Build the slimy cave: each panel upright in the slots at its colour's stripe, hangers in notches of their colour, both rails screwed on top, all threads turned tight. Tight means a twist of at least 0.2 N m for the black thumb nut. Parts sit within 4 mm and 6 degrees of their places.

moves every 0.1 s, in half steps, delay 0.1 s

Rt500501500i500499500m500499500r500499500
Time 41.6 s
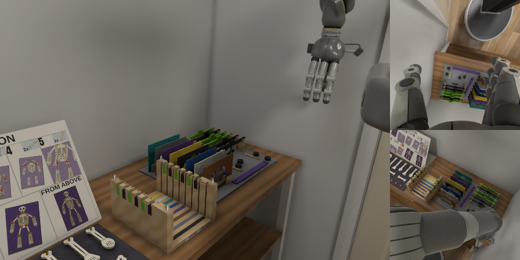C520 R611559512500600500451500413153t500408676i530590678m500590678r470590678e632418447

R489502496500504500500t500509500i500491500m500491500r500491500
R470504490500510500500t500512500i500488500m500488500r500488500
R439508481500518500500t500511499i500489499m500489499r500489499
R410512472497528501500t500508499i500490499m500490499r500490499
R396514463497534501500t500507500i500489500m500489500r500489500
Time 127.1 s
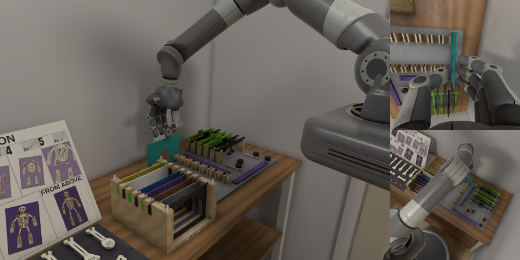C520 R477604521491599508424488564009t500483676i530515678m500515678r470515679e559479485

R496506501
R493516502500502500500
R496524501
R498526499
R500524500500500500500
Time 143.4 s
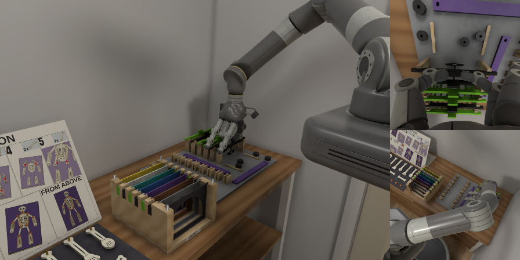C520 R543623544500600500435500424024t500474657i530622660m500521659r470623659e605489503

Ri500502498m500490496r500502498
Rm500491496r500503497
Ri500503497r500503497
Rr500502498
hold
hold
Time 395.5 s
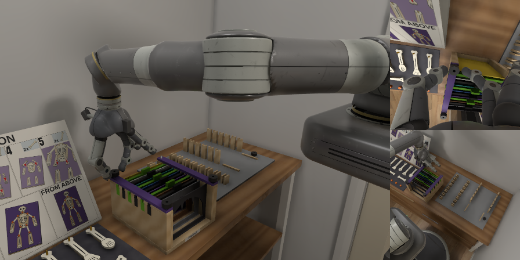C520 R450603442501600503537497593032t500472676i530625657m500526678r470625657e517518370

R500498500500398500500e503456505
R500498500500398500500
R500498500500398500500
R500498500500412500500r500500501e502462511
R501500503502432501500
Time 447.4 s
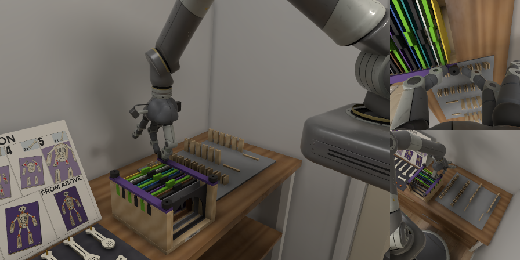C520 R478602474497600503428496569032t500471676i530622659m500526678r470622659e529465420

R500500500500392500500r500504496e520484547
R500500500500394500500
R501500498500394500500
R500498500500394500500
R502500501500394500500
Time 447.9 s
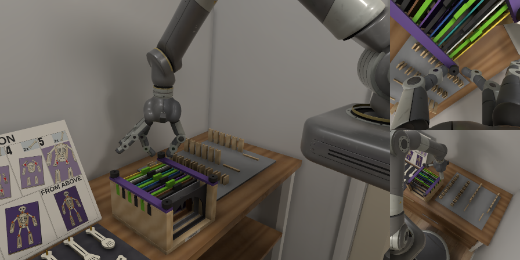C520 R478602474496600499404496474032t500471676i530622659m500526678r470622659e535461434

R502500501500392500500
R500500500500392500500e512502538
R500500500500394500500
R500500500501394498500
R502500501501394498500
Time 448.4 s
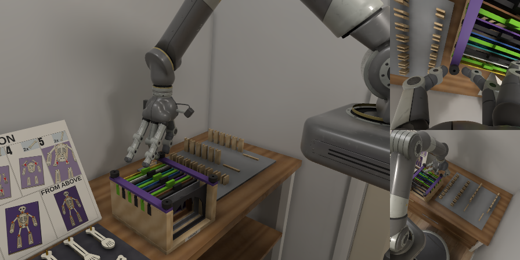C520 R478602474499600497473497404032t500471676i530622659m500526678r470622659e539461445

R502500501500392500500
R500500500500396500500
R500500500500416500500e508506522
R500500500500440500500
R501500498500468500500
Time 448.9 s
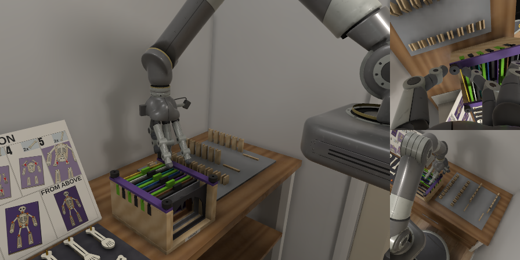C520 R478603474502600498559497420032t500471676i530622659m500526678r470622659e542462453

hold
R500500500
hold
Rt500505500i500503498m500496500r500503497
R502500501498500499500t500506500m500495500
hold
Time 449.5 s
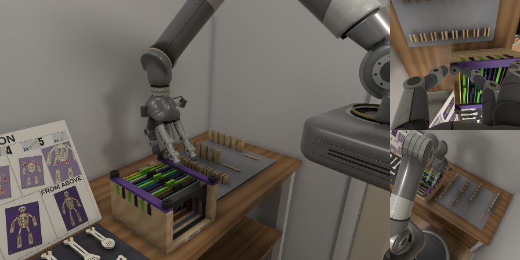C520 R478603474502600498566497425029t500473676i530623658m500525678r470622660e542463453

R501500503500504500500t500506500m500495500r500503497
R500500500500506500500t500501500m500499500
R501500498500506500500t500504498i500499501m500495498r500503498
R501500498500508500500t500508497i500494505m500489496r500499500
R500500500500514500500t500512495i500493506m500484493r500495504
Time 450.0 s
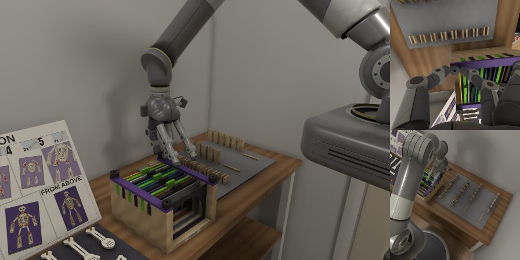C520 R478603474502600497563497423021t500476676i530624657m500520678r470622660e542463453

R500498500500524500500i500492506m500485494r500492506
R500498500500540500500t500512496i500492506m500484495r500492506
R500498500500558500500i500492506r500492506
R501498498500582500500i500492505m500485494r500492505
R501498498500598500500i500492505m500484494r500492505
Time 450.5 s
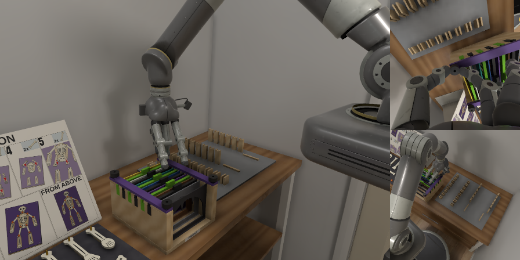C520 R478603474501600497529496404019t500477676i530612666m500519678r470612667e541462450

R500498500500604500500i500492505r500492505
R500498500500606500500i500492505m500485494r500492505
R500498500500608500500i500492505r500492504
R500498500500606500500i500492504
R500498500500606500500e480500453
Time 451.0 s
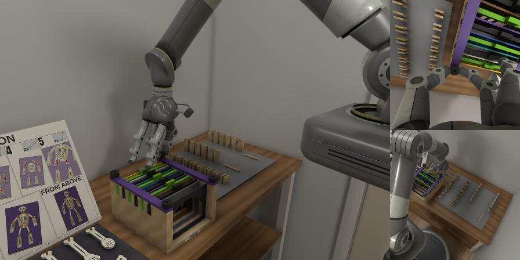C520 R478603474497600497427496432019t500477676i530600674m500519677r470598675e537461441

R500498500501606498500i500496502r500496502
R500498500501606498500
R500500500500606500500
R500498500500606500500
R500498500500606500500e476514446
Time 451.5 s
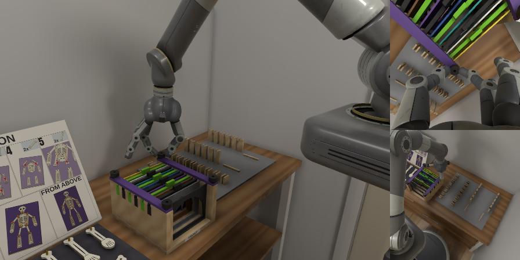C520 R478603474497600500404497527019t500477676i530596676m500519677r470595677e532462428

R500500500500606500500
R500498500501606498500
R500498500501606498500
R500498500500606500500
R500498500502606501500e477534448
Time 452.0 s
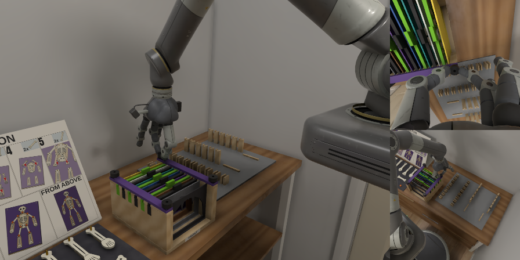C520 R478603474499600503463497593019t500477676i530596676m500519677r470595677e525469414

R500498500501606498500
R500498500501606498500
R502500501500606500500
R502498501500606500500e480544459
R502498501500606500500
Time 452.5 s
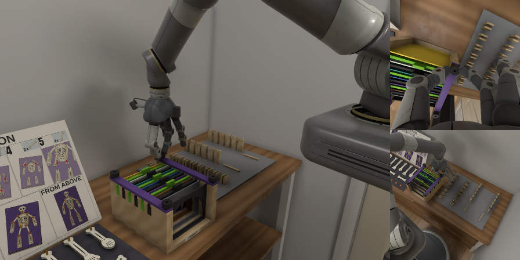C520 R478603474502600502559497580019t500478676i530596676m500519677r470595677e519480402

R500498500501606498500
R500498500500606500500
R502498501500606500500
R503498499500606500500
R500498500501606498500e488548473
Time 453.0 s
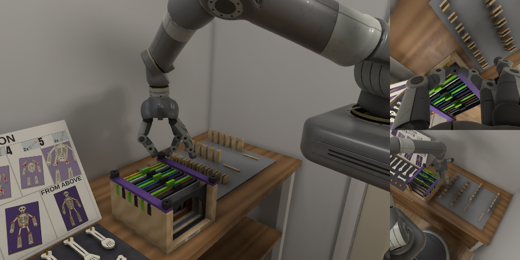C520 R478603474503600499598497482019t500478676i530596676m500519678r470595677e515492394

R500498500501606498500
R501498498500606500500
R501498498500604500500
R501498498500584500500
R501498498500560500500e496532488
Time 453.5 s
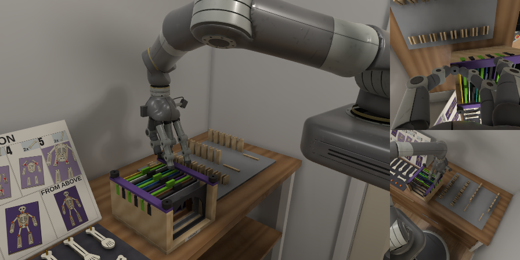C520 R478603474502600497548496412019t500478676i530596676m500519678r470595677e513504389

R500498500500532500500
R501498498500510500500
hold
hold
R501498498500496500500t500506498i500499500m500492497
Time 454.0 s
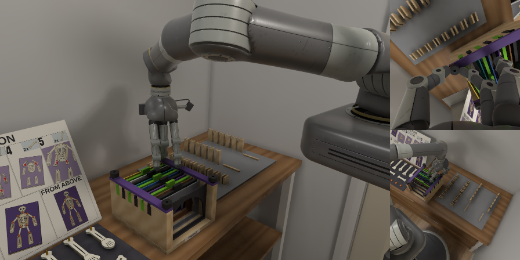C520 R478603474501600497528496404019t500478676i530596676m500519677r470595677e512507388

R503498499500494500500t500499500i500501500m500499500
R503498499500492500500t500498500i500501500m500501500
R500498500500484500500t500498500m500503500
R500500500500464500500t500497500i500499500m500504500
R502500501500442500500t500496500i500507496m500505500r500509496
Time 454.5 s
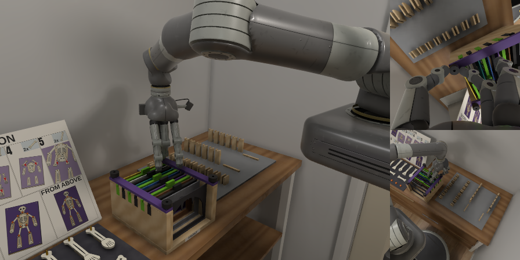C520 R478603474502600497543496410024t500474676i530596676m500522678r470595677e513504389

R502500501500418500500i500515491m500504500r500517491
R502498501500400500500i500522486m500503500r500518489
R500498500500394500500i500516489r500515490
R499500502500392500500i500514490r500513491e511458518
R501500503500392500500i500509493r500512491
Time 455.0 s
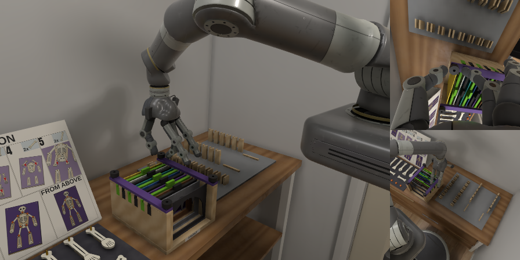C520 R478603474503600499595496470032t500471676i530616663m500526678r470614665e515493394

R500500500500394500500i500506495
R500498500500392500500i500502498r500504496
R502498501500392500500i500503497e514456526
R502498501500394500500
R500500500500394500500
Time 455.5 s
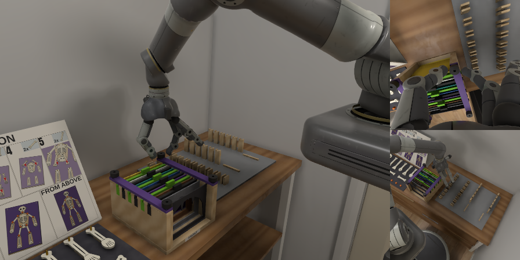C520 R479603474503600502575496566032t500471676i530622660m500526678r470624658e519480401

R500500500499392502500
R500498500499392502500
R500498500500394500500e522464541
R500500500500394500500
R500500500500392500500
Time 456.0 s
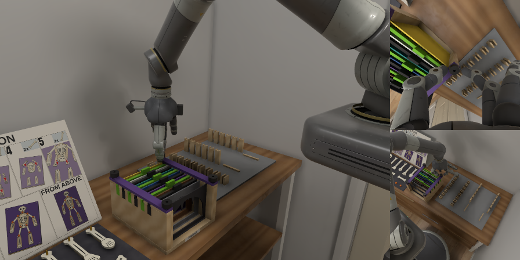C520 R478603474499600503482497598032t500471676i530622659m500526678r470624657e525469413

R500498500500392500500
R502498501500394500500e520478547
R500500500500394500500
R501500498498394499500
R500500500498392499500
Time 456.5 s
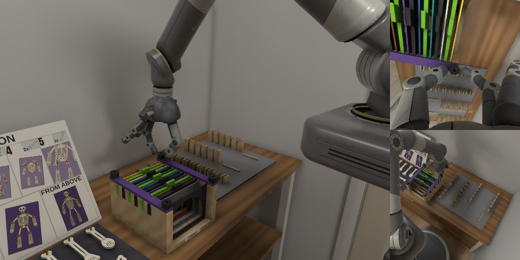C520 R478603474497600501406497534032t500471676i530622659m500526678r470624657e531462427

R501500503500392500500
R500500500499394502500e519494542
R501498498499394502500
R501500498500392500500
R501500503500392500500
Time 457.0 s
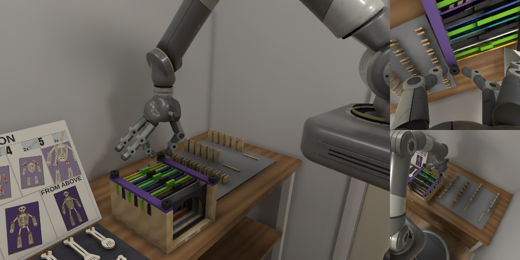C520 R478603474497600498422496437032t500471676i530622659m500526678r470624657e537461440

R501500503500394500500
R500500500500394500500
R501500498500392500500e512506534
R500500500500392500500
R500500500498398499500
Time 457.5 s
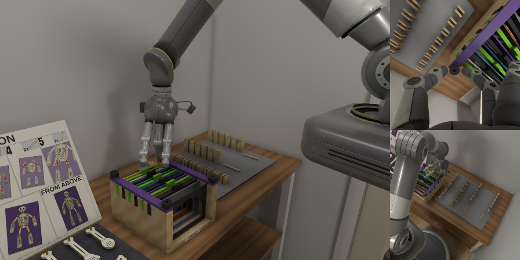C520 R478603474500600497515497401032t500471676i530622659m500526678r470624657e541462451

R502500501498416499500
R502500501500440500500
R500500500500468500500
hold
hold
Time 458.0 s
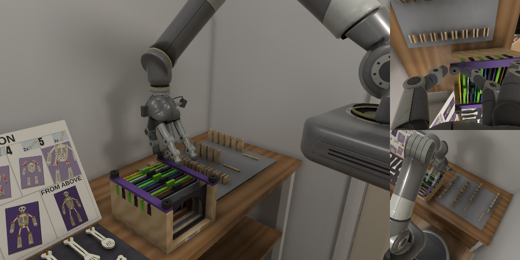C520 R478603474503600497567496426032t500471676i530622659m500526678r470624657e543463455

hold
R501500498502502501500t500506499i500502498m500496500
R501500498
R501500498501504503500m500496500
R500500500499506502500t500501500i500503497m500496500
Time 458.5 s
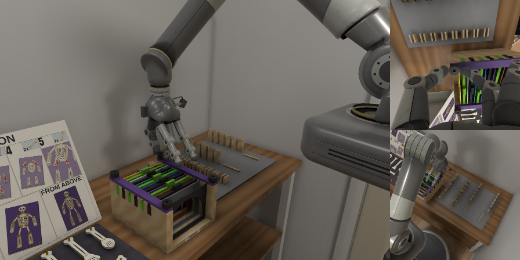C520 R478603474502600498565497424025t500475676i530621660m500523678r470624657e543463455

R502498501500508500500t500499500m500496500
R501498498500510500500t500501500m500499500
R501500498500514500500t500505499i500503498m500494498r500498502
R500500500500522500500t500510497i500499501m500488495r500494505e494498487
R500500500500540500500t500513496i500494504m500484494r500493506
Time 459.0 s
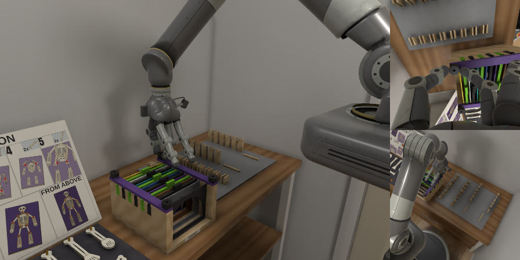C520 R478603474501600498557497418022t500475676i530622660m500520678r470624658e542462453

R500498500500558500500i500492506r500492506
R500498500500580500500t500512496i500492506m500485494r500492506
R500500500500598500500i500492505r500492506
R500498500500606500500i500492505r500492505e485494463
R502498501500606500500i500492505r500492505
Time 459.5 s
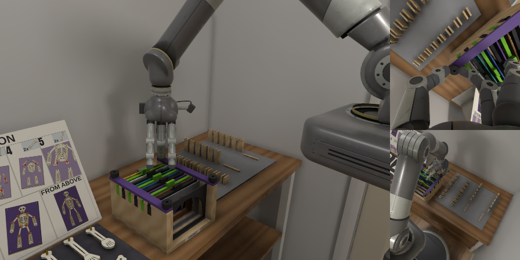C520 R478603474499600497489497401019t500477676i530611668m500519677r470612667e539461446

R502498501500606500500i500492505r500492505
R501498498500606500500i500492505m500484494r500492505e482498458
R501498498499606502500i500492504r500492505
R500498500499606502500i500494503r500492504
R502498501500606500500e479506451
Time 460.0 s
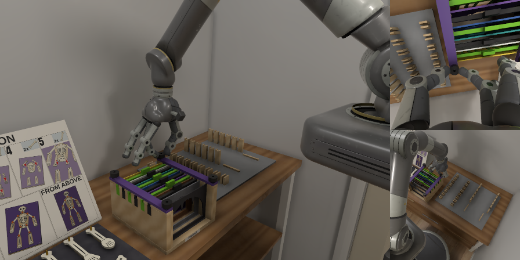C520 R478603474496600499406496466019t500477676i530598675m500519677r470599674e535461436

R501500498500606500500i500496502
R501500498500606500500r500497501
R502498501500606500500
R500498500500606500500e477520444
R500498500500606500500
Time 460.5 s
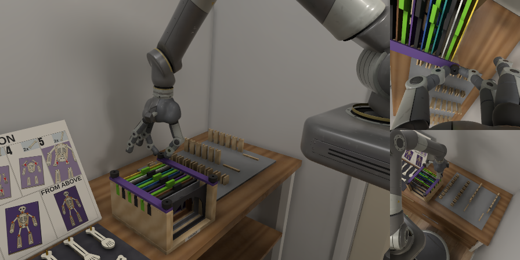C520 R478603474497600502416496554019t500477676i530595676m500519677r470595676e529464421

R501498498500606500500
R502500501500606500500
R500498500500606500500e476534447
R500498500500606500500
R501500498500606500500
